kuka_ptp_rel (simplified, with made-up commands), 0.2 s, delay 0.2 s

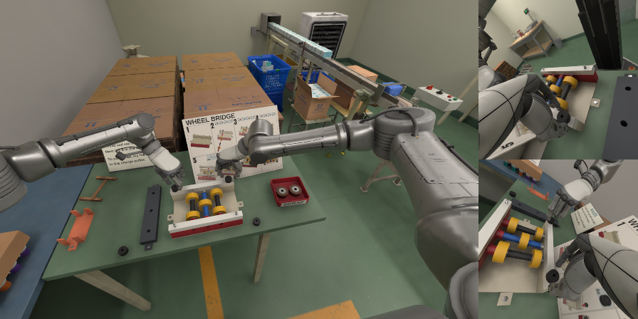R joints 71 49 -86 105 74 -35 6, 637 -64 101, 0 0 -100, 38 92 0, 23, tips 14 24 134, 17 78 135, 7 48 74, -11 44 67. L joints 70 44 -73 80 120 -76 -87, 630 146 100, 1 0 -100, 61 79 0, 21, tips 15 -25 133, 16 -78 135, 7 -47 74, -11 -45 66. Torso joints 803. Base. Camera 140 -15 665, 71 -13 -69, -18 -98 0

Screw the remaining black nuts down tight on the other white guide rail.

R: PTP_REL {A1 -0.83, A2 1.02, A3 3.65, A4 -0.73, A5 15.26, A6 -7.17, A7 -24.79}
R: GRIP(20.1)
R: SET_ring({ring_x 0.0, ring_y 0.0, ring_z 1.2})
L: PTP_REL {A1 -2.02, A2 8.38, A3 -1.26, A4 10.46, A5 -1.00, A6 8.00, A7 8.06}
L: GRIP(19.9)
L: SET_middle({middle_x 0.2, middle_y 0.2, middle_z 1.1})
